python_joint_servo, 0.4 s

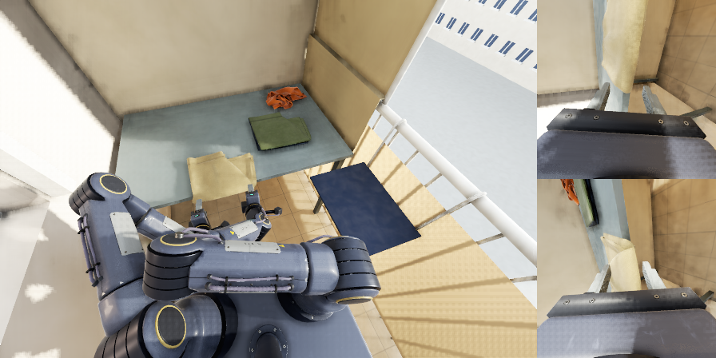R joints -74 95 -43 127 33 -44 -41, 458 -80 824, 87 -10 -49, -48 8 -87, 57. L joints 12 78 10 129 1 -96 59, 461 132 810, 93 0 -38, -38 0 -93, 58. Torso joints 538. Base. Camera 41 -21 1540, 54 -17 -83, -31 -95 0
right.servo_j([-1.283, 1.661, -0.753, 2.209, 0.570, -0.765, -0.721])
right.gripper.move(0.057)
left.servo_j([0.214, 1.370, 0.168, 2.246, 0.022, -1.680, 1.030])
left.gripper.move(0.058)
torso.move(0.538)
base.move(0.000, 0.000, 0.000)

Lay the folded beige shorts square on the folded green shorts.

right.servo_j([-1.273, 1.700, -0.730, 2.200, 0.603, -0.844, -0.748])
left.servo_j([0.406, 1.423, 0.311, 2.243, -0.093, -1.682, 0.823])
left.gripper.move(0.055)
